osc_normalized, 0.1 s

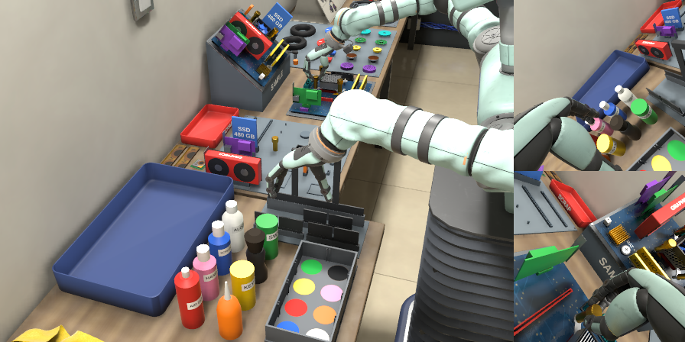R 602 -384 64, -1 -1 -100, 98 20 -1, 10, tips 12 27 104, 20 50 105, 5 51 105. L 424 406 234, -6 0 -100, -100 -1 6, 81, tips 13 10 103, 18 -89 104, 3 -90 105. Base. Camera 216 1151 841, 30 -76 -58, -94 -34 -4

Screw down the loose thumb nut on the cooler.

[0.003, -0.002, 0.002, -0.003, -0.001, -0.314, 1.00, 0.000, 0.000, 0.000, 0.000, 0.000, 0.000, 0.000, 0.000, 0.000, 0.000, 0.000, 0.000, 0.000, 0.000, 0.000, -1.00, 0.000, 0.000, 0.000, 0.000, 0.000, 0.000, 0.000, 0.000, 0.000, 0.000, 0.000, 0.000]
